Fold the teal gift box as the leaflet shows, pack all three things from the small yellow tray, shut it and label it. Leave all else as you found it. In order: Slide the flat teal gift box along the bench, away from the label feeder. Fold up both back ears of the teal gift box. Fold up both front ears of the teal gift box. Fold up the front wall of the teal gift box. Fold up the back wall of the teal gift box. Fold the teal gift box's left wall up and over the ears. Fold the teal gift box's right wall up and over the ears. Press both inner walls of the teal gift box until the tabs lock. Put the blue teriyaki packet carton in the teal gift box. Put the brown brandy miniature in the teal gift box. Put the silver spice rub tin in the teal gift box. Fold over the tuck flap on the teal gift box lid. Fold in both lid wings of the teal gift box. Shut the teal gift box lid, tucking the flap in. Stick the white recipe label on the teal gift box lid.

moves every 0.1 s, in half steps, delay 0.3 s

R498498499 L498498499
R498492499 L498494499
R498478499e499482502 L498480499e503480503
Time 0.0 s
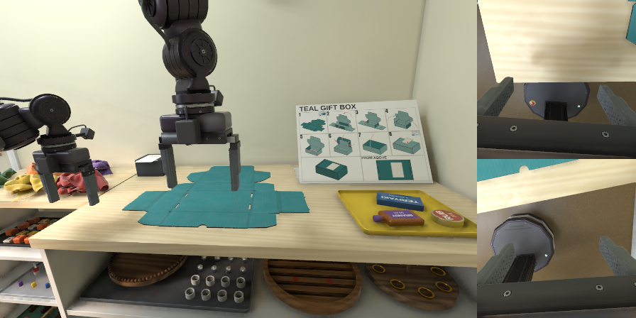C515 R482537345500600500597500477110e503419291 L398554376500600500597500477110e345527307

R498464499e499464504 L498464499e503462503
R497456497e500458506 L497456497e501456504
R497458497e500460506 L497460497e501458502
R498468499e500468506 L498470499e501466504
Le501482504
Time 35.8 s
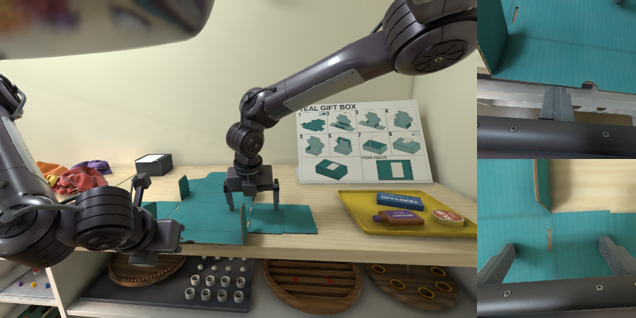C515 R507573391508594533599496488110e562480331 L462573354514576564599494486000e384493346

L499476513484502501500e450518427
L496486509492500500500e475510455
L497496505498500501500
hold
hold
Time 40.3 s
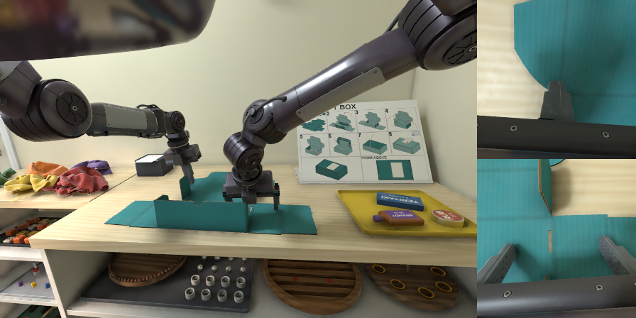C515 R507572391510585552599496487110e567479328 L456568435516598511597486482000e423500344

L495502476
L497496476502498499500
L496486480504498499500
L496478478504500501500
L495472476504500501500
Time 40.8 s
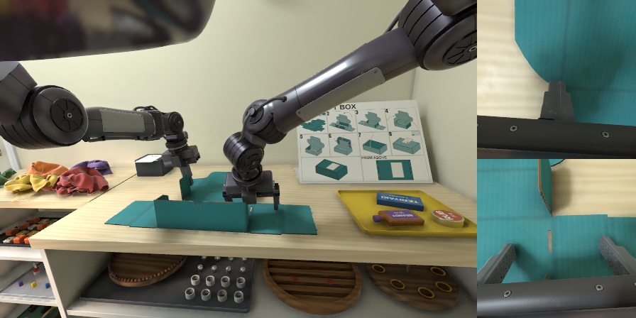C515 R507572391510585552599496487110e567479328 L455568432516598512598486483000e422503339

L496468472504498499500
L495468468506498498500
L494474464508500498500
L494480464508500500500
L494494473504500501500
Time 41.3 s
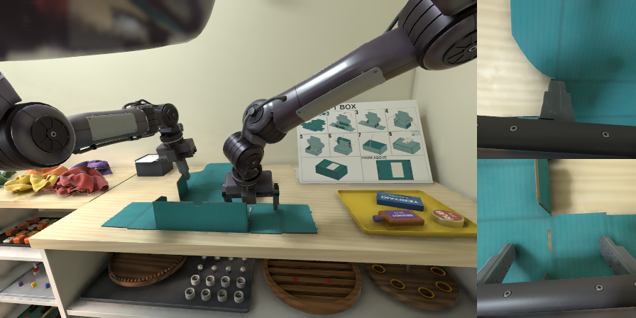C515 R506572391510585552599496488110e567479328 L454559427517597519598486484000e422509329

hold
hold
L500510492
hold
L498506486496496501500
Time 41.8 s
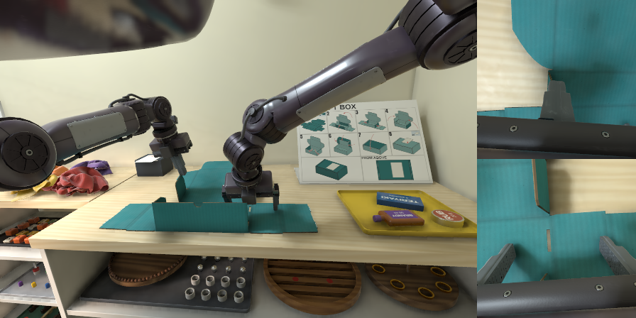C515 R506572391509585552599496488110e567479328 L453555423518595526598486483000e421513322

L496502480498494501500
L495502476498494501500
L495504476496494501500
L495504474498494501500
L495504474500496500500
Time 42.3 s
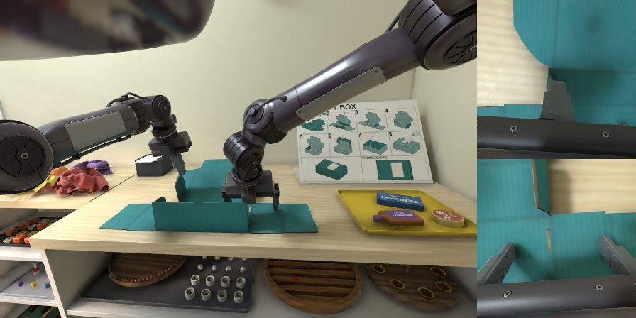C515 R506572391509585552599496488110e567479328 L453554421517595527598486486000e420514320

L495506474500498500500
L497506476500500500500
L497508482
hold
hold
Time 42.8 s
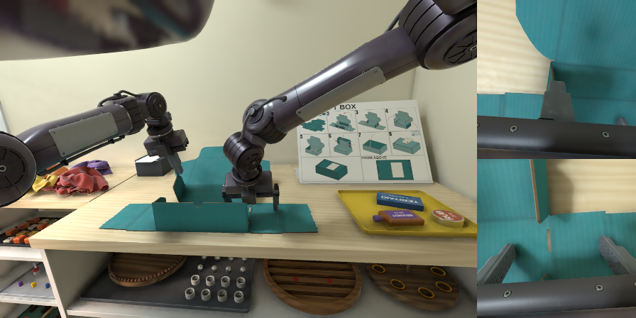C515 R506572391509585552599496488110e567479328 L452552416517594530598486489000e419515315

hold
L500514492498500507500
L497516490497502511500
L494518485498502513500
L494518479498500513500
L494518473499500511500
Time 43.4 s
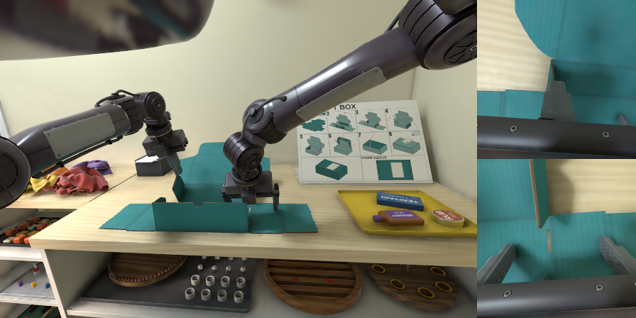C515 R506572391509585552599496488110e567479328 L452552415515594531599489489000e416516314

L494516471498500509500
L494518471498500507500
L494520473499500504500
L495522474501500502500
L495522476500500500500
